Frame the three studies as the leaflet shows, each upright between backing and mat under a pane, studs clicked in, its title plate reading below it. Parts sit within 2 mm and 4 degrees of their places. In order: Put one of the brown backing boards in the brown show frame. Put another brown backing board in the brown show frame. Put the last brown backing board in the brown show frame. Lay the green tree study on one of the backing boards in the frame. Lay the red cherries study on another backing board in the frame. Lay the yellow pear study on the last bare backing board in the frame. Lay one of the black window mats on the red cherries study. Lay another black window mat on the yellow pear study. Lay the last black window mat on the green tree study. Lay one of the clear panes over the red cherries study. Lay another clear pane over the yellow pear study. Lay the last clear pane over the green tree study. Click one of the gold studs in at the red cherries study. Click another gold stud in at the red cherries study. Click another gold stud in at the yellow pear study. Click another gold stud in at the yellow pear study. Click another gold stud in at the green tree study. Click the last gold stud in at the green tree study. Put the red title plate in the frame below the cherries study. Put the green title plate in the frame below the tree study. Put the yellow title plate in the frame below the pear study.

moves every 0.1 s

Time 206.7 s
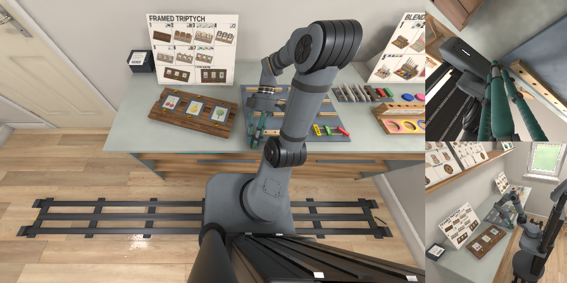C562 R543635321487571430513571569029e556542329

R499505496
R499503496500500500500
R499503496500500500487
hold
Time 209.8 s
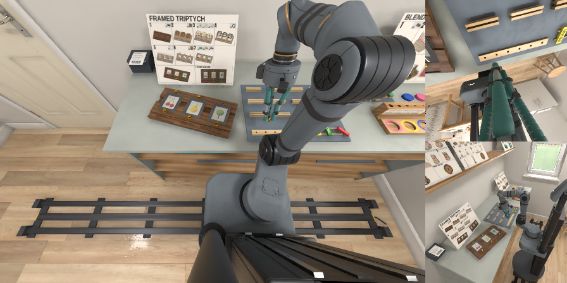C562 R555613340507596472588507547018e554536302

R508511513510514492500
R506513512511514493500
R506515511511515494500
R506517509512515494500
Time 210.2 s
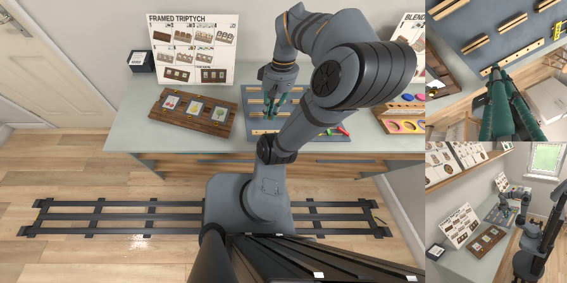C562 R558619345513598484596491526018e552536298

R506519508512514495500
R504518507510512496500
R503517505508510497500
R501514503507508498500
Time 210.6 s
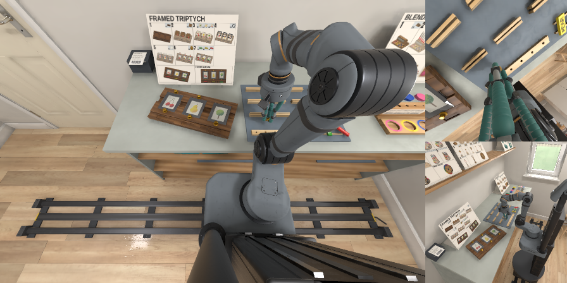C562 R560627348518598496598483506018e550537295

R501511500505506499500
R501507500503503499500
R500505500
R500505500
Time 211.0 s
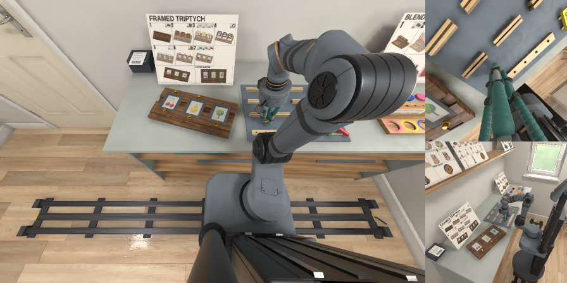C562 R561631348519598500598481500018e549537293

R500507500
R500506501
R500504500
hold
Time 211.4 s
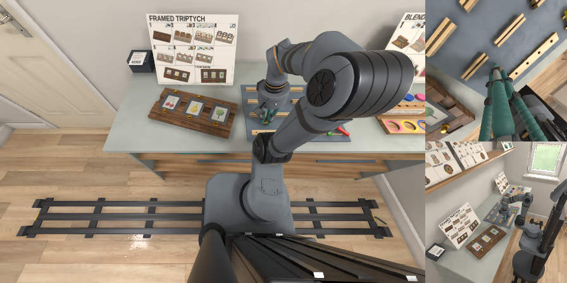C562 R561633348519598500598481500018e549537294

hold
R500501500500501500500
hold
hold
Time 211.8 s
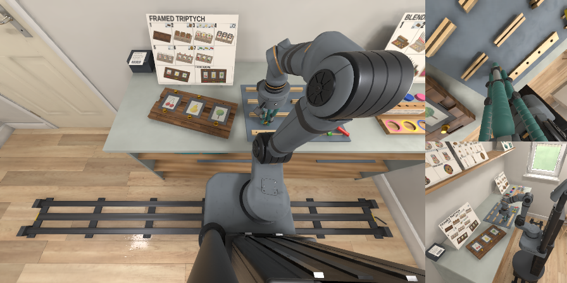C562 R561633348519598500598481499018e549537294

R500501500500500500516
hold
hold
hold
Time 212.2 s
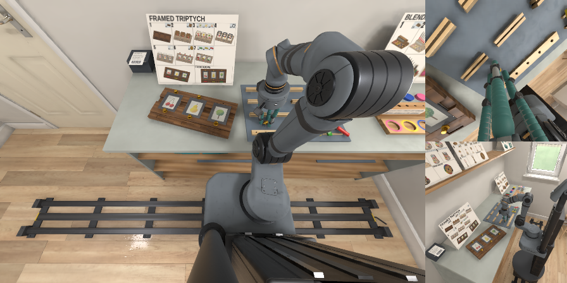C562 R561633348519598500598481499034e549537294

hold
hold
R500496500
R500492500
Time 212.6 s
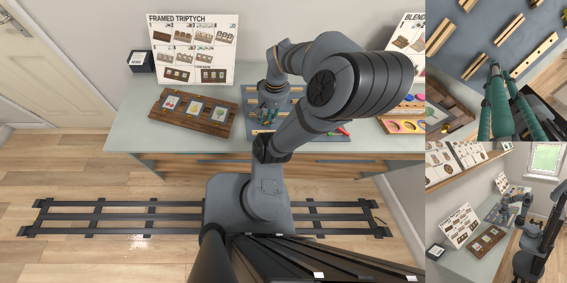C562 R561632348519598500598481499034e549537294

R500488499
R500487499500500501500
R501490500500500506500
R503493500500500511508
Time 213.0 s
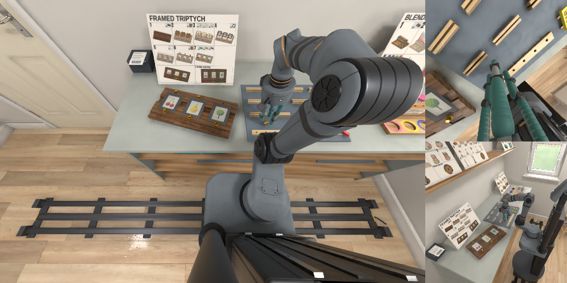C562 R561627348513599500599487499034e551537291

R506494500500500516500
R507494500500499519500
R508495501500499519500
R509496501500500519500
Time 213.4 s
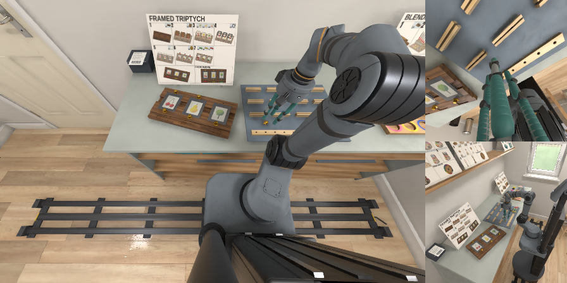C562 R564625348487599500599513500042e558537292

R508497501500500519500
R509498500501500519500
R509499500501500519500
R509500500500500519500
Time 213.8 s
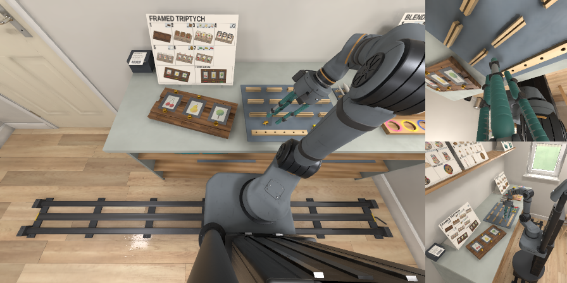C562 R568624348459591500591541500042e570537298

R509502500500500519500
R509504501500501519500
R506505500501501517500
R503506500501500514500
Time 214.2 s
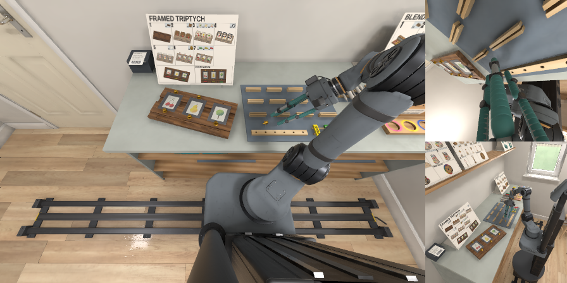C562 R571626348436577501577564500042e585540306

R500505500500500510500
R499504500500500507500
R499503500
R499501500500500501500
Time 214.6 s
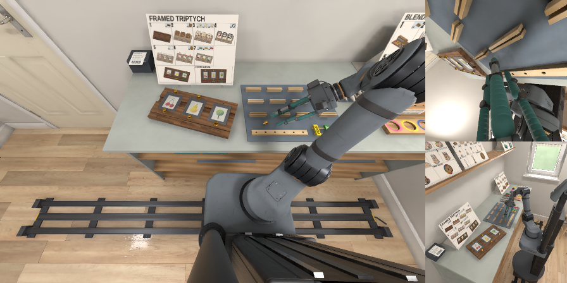C562 R571628348429571501571571500042e591542310

R499500500
hold
hold
R499501497500506500480
R497502495500511500500
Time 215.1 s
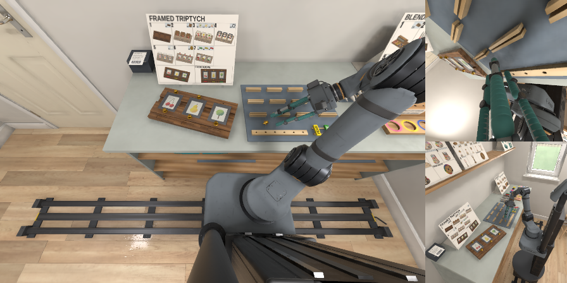C562 R570628348429571503571571497041e591542308

R495504496500508500500
R493506499500503500500
R492508502
R492508501
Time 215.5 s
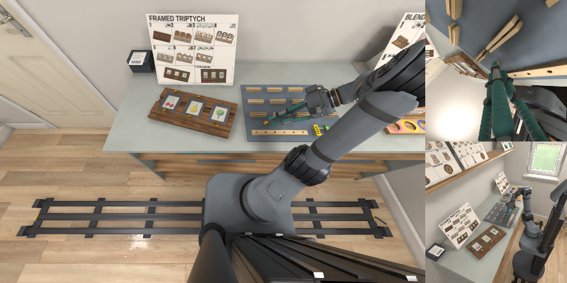C562 R567630347430571508570571492022e589541306

R493507500
R494506501
R495505501
R496504501
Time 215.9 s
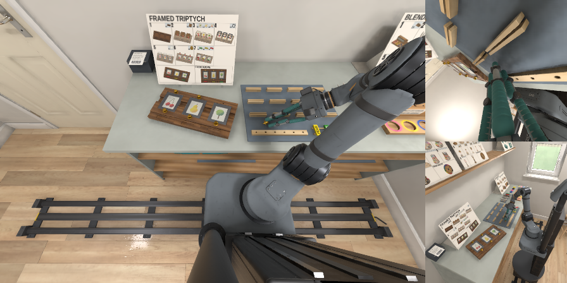C562 R565633347430571508570571492022e588541308

R498503500
R499502500
hold
hold
